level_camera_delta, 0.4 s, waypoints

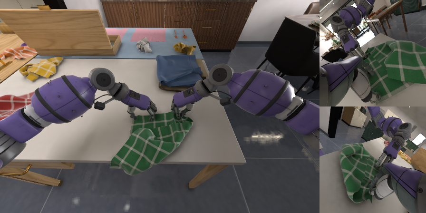R 86 429 314, -5 100 0, -100 -5 -4, 0, tips 14 42 123, 21 52 126, 2 49 125, -12 47 121. L -72 432 302, 3 100 0, -100 3 -3, 52, tips 14 -13 124, 21 -80 125, -1 -80 126, -13 -80 122. Base. Head 0 50. Camera 1248, 0 77 64, 100 0 0

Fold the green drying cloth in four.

R498499501t506533482i497474487m502491495 L499503499500500500496t501497500i500502500m504503499r500501500 B500500500 E501499
